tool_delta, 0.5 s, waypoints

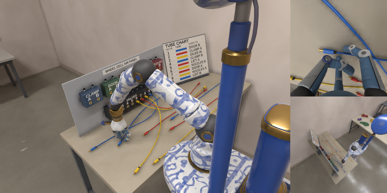R -211 798 876, -2 100 0, 62 1 79, 32, tips 0 28 101, 19 11 147, -19 11 147. Base. Camera 814, -5 51 86, 100 9 0

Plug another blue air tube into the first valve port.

R500501469501500499499t500500501i500499500m500499500 B500500500
